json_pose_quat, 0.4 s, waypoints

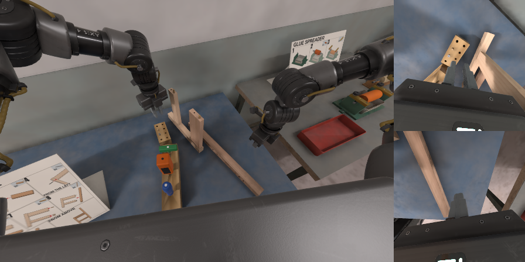R 368 -298 135, 0 0 -100, 52 -85 1, 0. L 564 107 177, 0 0 -100, 56 -83 0, 18. Base. Camera 121 -10 658, 55 -8 -83, -14 -99 0
{"right": {"position": [0.368, -0.298, 0.135], "rotation": [0.002, 0.963, 0.271, 0.002], "gripper": 0.000}, "left": {"position": [0.564, 0.107, 0.177], "rotation": [0.002, -0.956, -0.293, 0.001], "gripper": 0.018}, "base": [0.000, 0.000, 0.000]}

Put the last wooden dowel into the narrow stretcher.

{"left": {"position": [0.554, 0.132, 0.087], "rotation": [-0.002, -0.956, -0.292, 0.003]}}
